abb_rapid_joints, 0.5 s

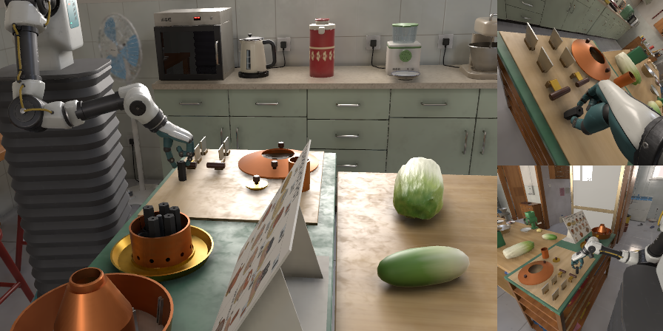R joints -4 25 108 33 -66 -14, 422 -307 64, 0 0 -100, 94 34 0, 12, tips 15 28 124, 15 66 125, 7 43 74, -10 41 66, -22 39 60. Torso joints 444. Base. Camera 638 -1665 567, -1 93 -36, 100 0 -4
MoveAbsJ [-4.2,24.6,107.5,33.1,-65.7,-13.5], vmax, fine, tool0;
g_MoveTo 12.1;
Set_thumb [15.4,27.9,124.5];
Set_index [15.4,66.5,125.3];
Set_middle [6.6,43.4,74.0];
Set_ring [-10.1,40.5,65.7];
Set_little [-21.6,38.8,59.7];
Set_torso [443.9];
Set_base [0.0,0.0,0.0];

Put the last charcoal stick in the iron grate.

MoveAbsJ [-4.2,24.8,108.1,33.1,-66.0,-13.1], vmax, fine, tool0;
g_MoveTo 0.0;
Set_thumb [17.3,52.8,116.8];
Set_index [19.2,42.8,117.9];
Set_middle [6.6,43.5,71.1];
Set_ring [-10.1,40.5,62.7];
Set_little [-20.6,38.8,56.7];
